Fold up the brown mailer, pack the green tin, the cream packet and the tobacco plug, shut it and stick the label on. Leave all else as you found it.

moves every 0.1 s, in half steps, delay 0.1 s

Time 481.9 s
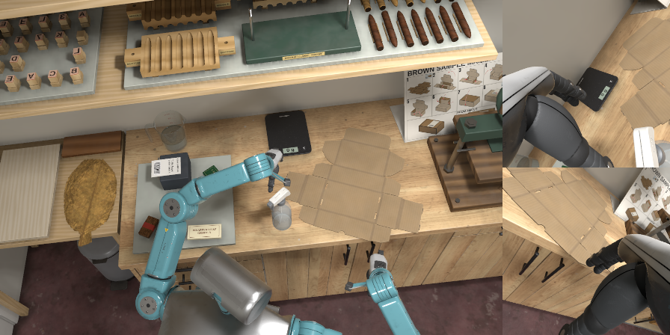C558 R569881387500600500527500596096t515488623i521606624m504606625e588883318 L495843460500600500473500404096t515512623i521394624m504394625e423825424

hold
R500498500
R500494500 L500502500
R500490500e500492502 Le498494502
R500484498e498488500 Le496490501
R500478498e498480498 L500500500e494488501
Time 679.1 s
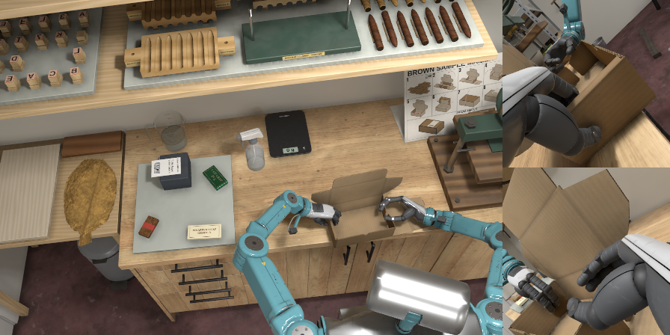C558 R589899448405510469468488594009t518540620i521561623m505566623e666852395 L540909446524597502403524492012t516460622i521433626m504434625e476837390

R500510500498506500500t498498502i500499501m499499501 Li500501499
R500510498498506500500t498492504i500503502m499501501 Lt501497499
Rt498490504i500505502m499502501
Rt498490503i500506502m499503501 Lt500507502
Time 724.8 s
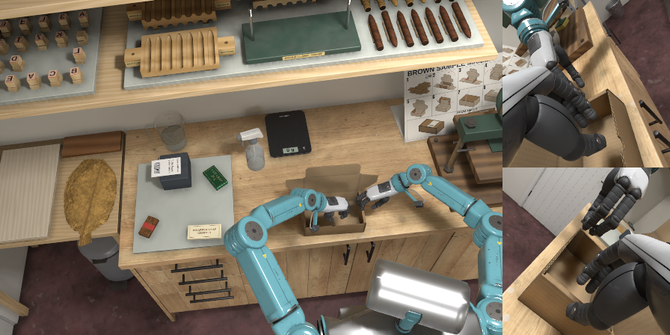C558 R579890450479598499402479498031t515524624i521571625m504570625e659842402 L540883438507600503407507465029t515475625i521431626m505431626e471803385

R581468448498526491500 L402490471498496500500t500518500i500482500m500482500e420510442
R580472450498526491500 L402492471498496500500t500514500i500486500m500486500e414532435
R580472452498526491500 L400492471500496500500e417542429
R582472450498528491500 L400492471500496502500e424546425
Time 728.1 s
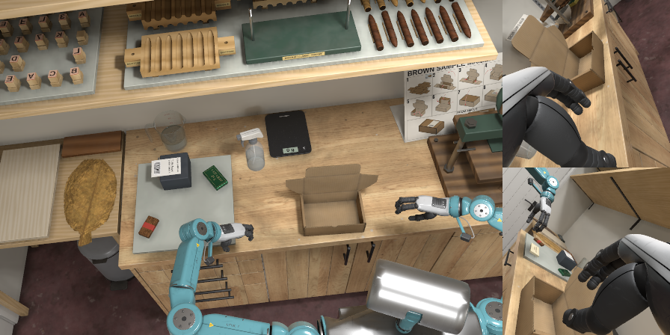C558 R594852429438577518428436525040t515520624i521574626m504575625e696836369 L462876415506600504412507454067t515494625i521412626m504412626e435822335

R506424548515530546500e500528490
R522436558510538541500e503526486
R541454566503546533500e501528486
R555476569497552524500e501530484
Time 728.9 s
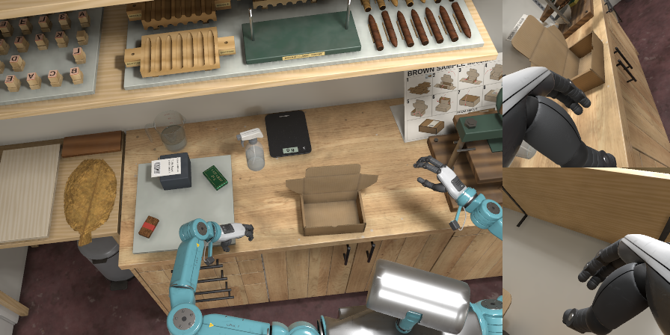C558 R611838454439551561483417552040t515520624i521574626m504575625e696848363 L462876415506600504412507454067t515494625i521412626m504412626e435822335

R575588514452534494500e492550472
R568602490447524489500e493548468
R558606465443514488500e493544464
R549602445445504488500e495540458
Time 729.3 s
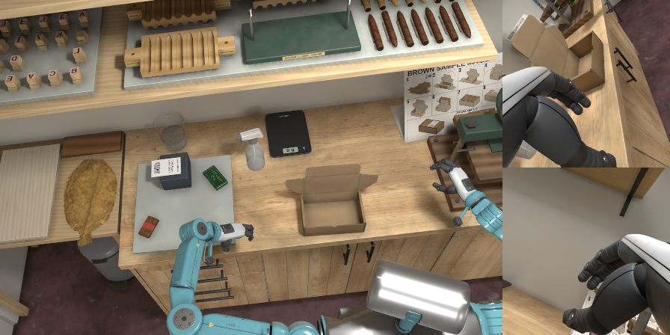C558 R627857455455574550494441581040t515520624i521574626m504575625e695858356 L462876415506600504412507454067t515494625i521412626m504412626e435822335

R541590433449494491500e493536458
R534576427452490496500e493534458
R530562427459490500500e490532459
R527550430465490503500e490528459
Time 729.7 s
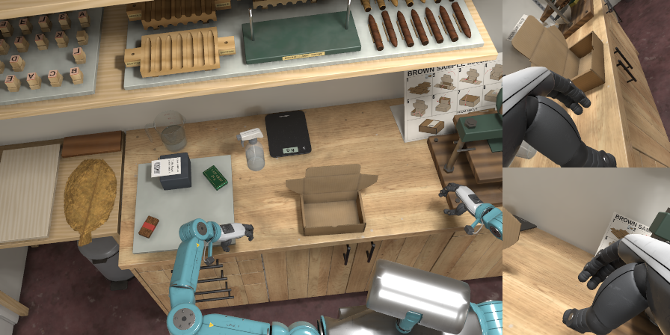C558 R636877437457589516487477596040t515520624i521574626m504575625e693865347 L462876415506600504412507454067t515494625i521412626m504412626e435822335

R524538434470490506500e490524461
R523528439474490507500e491518463
R519522447480492506500e493514468
R517518457485494505500e495510474
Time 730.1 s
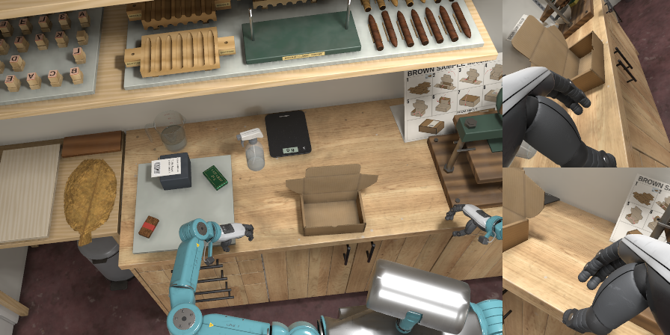C558 R640883425453588498482493598040t515520624i521574626m504575625e691870338 L462876415506600504412507454067t515494625i521412626m504412626e435822335

R513512466487494503500e496508481
R509508475491494502500
R505504487
R501502494
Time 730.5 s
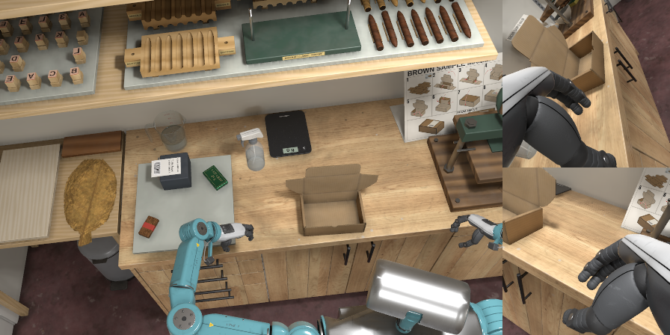C558 R643886418451587489478499597040t515520624i521574626m504575625e690871335 L462876415506600504412507454067t515494625i521412626m504412626e435822335

R500500500498500500500
hold
hold
hold
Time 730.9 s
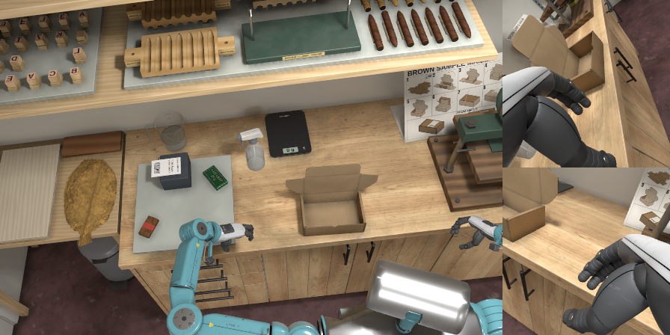C558 R643886417451587488477500597040t515520624i521574626m504575625e690871335 L462876415506600504412507454067t515494625i521412626m504412626e435822335

hold
L503498503500500498500
L508496510505500497500
L513496517509500494500
L518492522514500493500
L522490529518500492500
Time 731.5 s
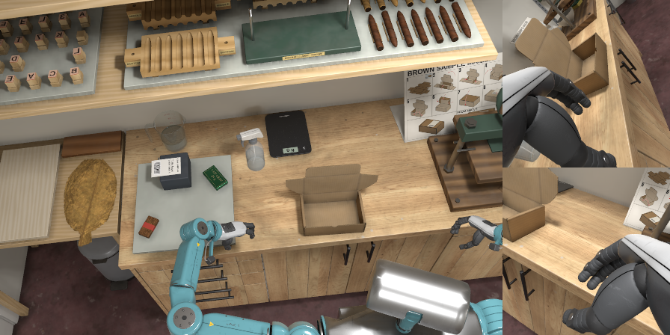C558 R643886418451587489477500597040t515520624i521574626m504575625e691871335 L465875418509599508412512454067t515494625i521412626m504412626e435822336

L527486536521500490500
Re500500502 L528484541523498487500e500512508
L529480547528496485500e503518507
L530478549530494484500e501514504
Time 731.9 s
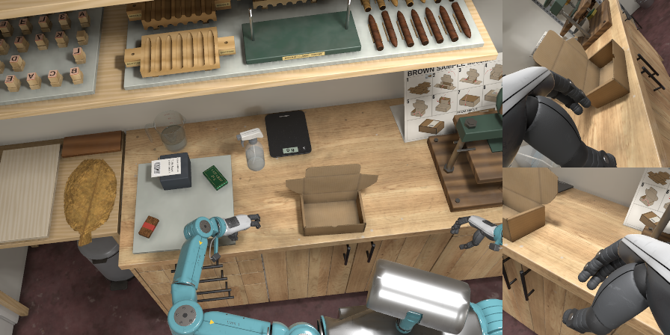C558 R643886418452587489477500597040t515520624i521574626m504575625e691871335 L471872426517596523414526457067t515494625i521412626m504412626e436824338

L530474553532490484500e503514507
L525472556532486484500e502518509
L519472557532484484500e502520509
L512470558532480484500e503522507
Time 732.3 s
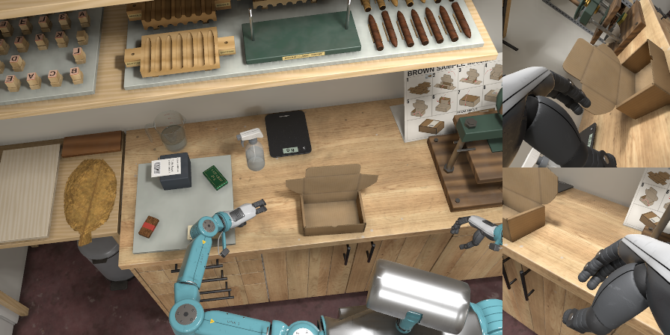C558 R643886418451587489478500597040t515520624i521574626m504575625e691871335 L477866439524586546421545458067t515494625i521412626m504412626e436827340

L502472556530474484500e503524507
L491478553528468485500e502526500
L477486548523464487500e502528500
L466494544519462488500e502530498
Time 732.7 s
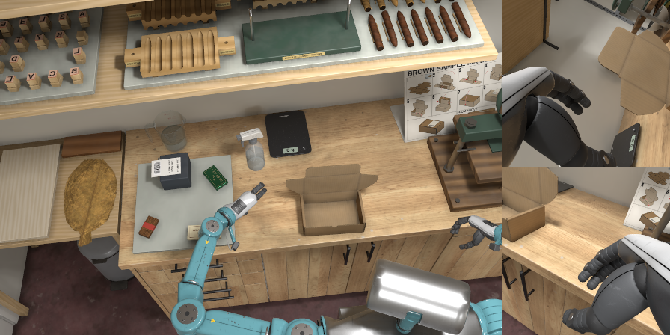C558 R643886418452587489477500597040t515520624i521574626m504575625e691871335 L476860451522571567436562455067t515494625i521412626m504412626e436832341

L453502537512458490500e503532497
L441514528506454493500e504534493
L431524518500450492500e503534486
L421534508494446491500e503532486
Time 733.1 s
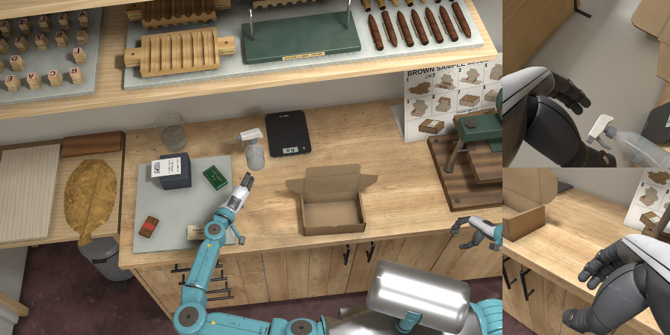C558 R643886418452587489477500597040t515520624i521574626m504575625e691871335 L465861459504565576457569442067t515494625i521412626m504412626e437839339

L407544495484442488500e503532484
L393540483481436484500e504530482
L388538468476432477500e504528482
L391534454475430472500e504524482
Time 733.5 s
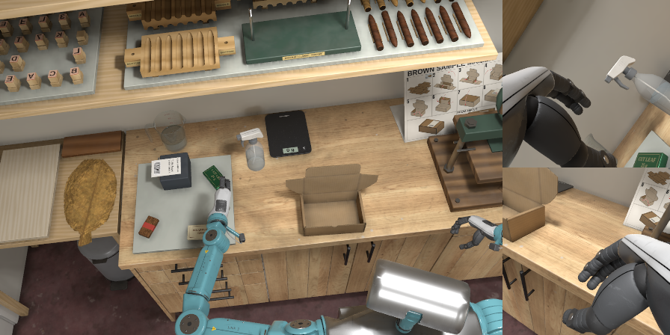C558 R643886418451587489478500597040t515520624i521574626m504575625e691871335 L443870456480575564494564423067t515494625i521412626m504412626e438845336

L402532442476432468500e503520484
L412528432478434467500e503518484
L426526427480438467500e503516484
L437526423480442469500e503514486
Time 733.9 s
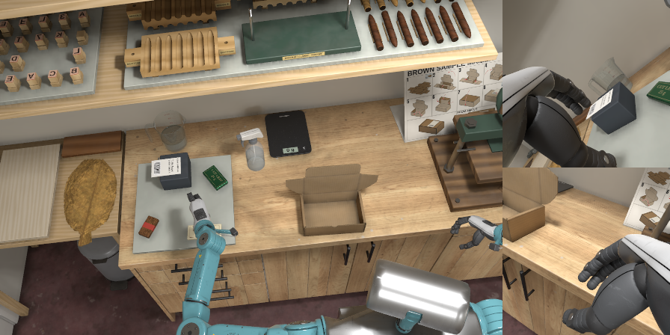C558 R643886418451587489477500597040t515520624i521574626m504575625e691871335 L423878443475589538545545423067t515494625i521412626m504412626e438849332

L450524420482446472500e503512486
L460522420481450473500e503512486
L469518424483456476500e502510488
L479516428482462478500e502508490
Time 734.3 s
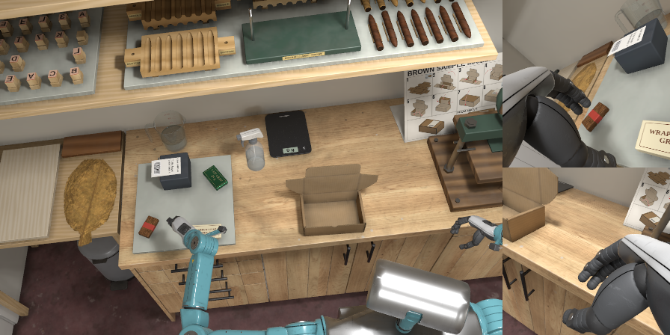C558 R643886418451587489477500597040t515520624i521574626m504575625e691871335 L413883425485597517578523442067t515494625i521412626m504412626e439851329

L487512436484466480500e502506490
L491510445487470485500e502506492
L493506454488476487500e501504494
L496504462490482490500e501502494
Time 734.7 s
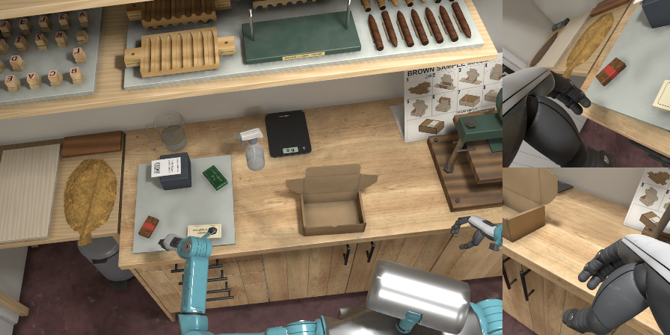C558 R643886418451587489478500597040t515520624i521574626m504575625e691871335 L411886410497600503592505461067t515494625i521412626m504412626e439852326

L498502473493488492500
L499504484497492495500
hold
L500500500
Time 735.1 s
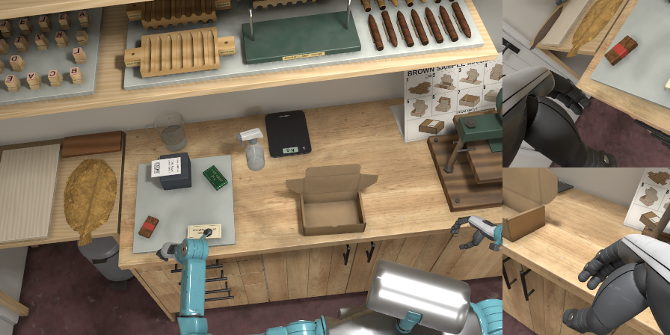C558 R643886418451587489477500597040t515520624i521574626m504575625e690871335 L411887406500600501595500467067t515494625i521412626m504412626e439852325

hold
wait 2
B501502500
B507508498
B516518495
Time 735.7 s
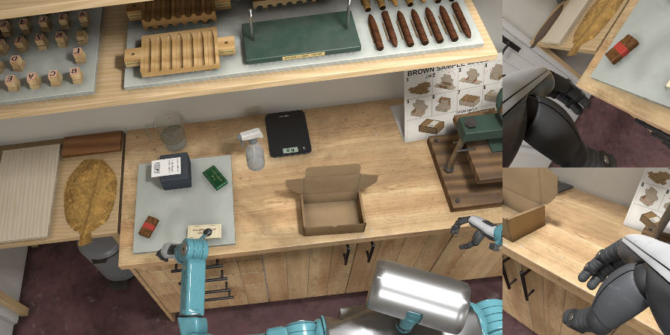C558 R643886418451587489478500597040t515520624i521574626m504575625e689871336 L410886406500600500595500467067t515494625i521412626m504412626e438852327

R495500503500500500500 B525528492
L495506505498500500500 B532537490
B537542489
B539545488
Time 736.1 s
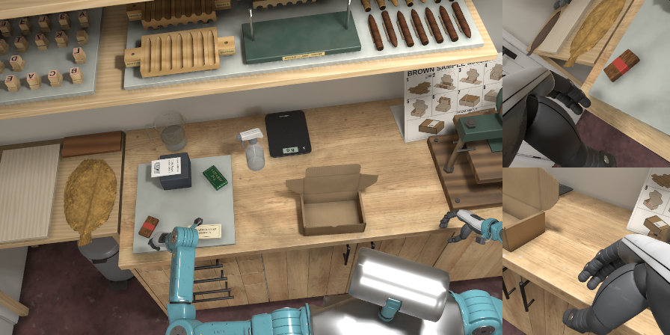C558 R628886428451587490481500598040t515520624i521574626m504575625e673871344 L396887424500600500593500465067t515494625i521412626m504412626e422852343

B539544488
B536541489
B531535491
B524527493
